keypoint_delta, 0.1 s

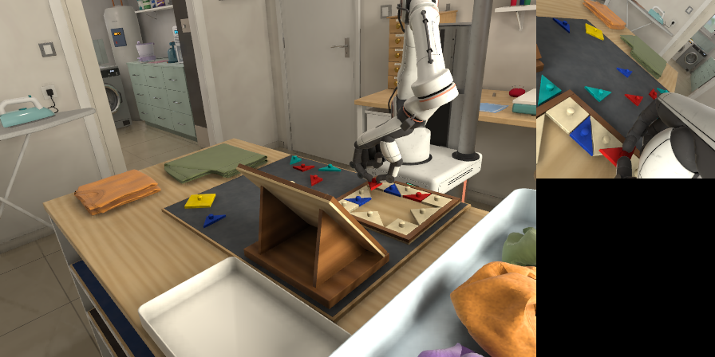R 249 461 962, 0 100 0, -76 0 65, 0, tips 24 50 154, 26 81 156, 9 63 94, -14 59 84, -31 58 76. Base. Camera 510, -4 40 92, 99 10 0

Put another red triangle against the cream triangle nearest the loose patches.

R502503498499500504506500498t500503499i501497499m500500500r500500500l501500500 B500500500
